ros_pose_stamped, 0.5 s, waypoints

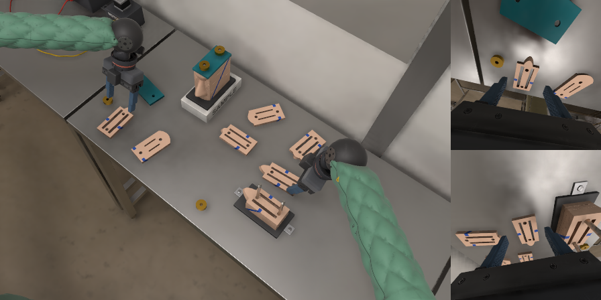R 816 -197 922, -4 37 -93, -99 -12 0, 75. L 679 343 932, -38 -3 -93, 6 -100 0, 75. Camera 331 -326 1879, 38 30 -87, 64 -77 2
right_pose: {position: {x: 0.8158, y: -0.1968, z: 0.9215}, orientation: {x: -0.734, y: 0.652, z: 0.141, w: 0.128}}
right_gripper: {position: 0.0750}
left_pose: {position: {x: 0.6790, y: 0.3428, z: 0.9322}, orientation: {x: 0.981, y: 0.031, z: -0.192, w: 0.007}}
left_gripper: {position: 0.0749}

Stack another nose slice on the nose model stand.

right_pose: {position: {x: 0.8155, y: -0.1972, z: 0.8778}, orientation: {x: -0.731, y: 0.655, z: 0.144, w: 0.127}}
left_pose: {position: {x: 0.6792, y: 0.3427, z: 0.9320}, orientation: {x: 0.981, y: 0.031, z: -0.192, w: 0.007}}
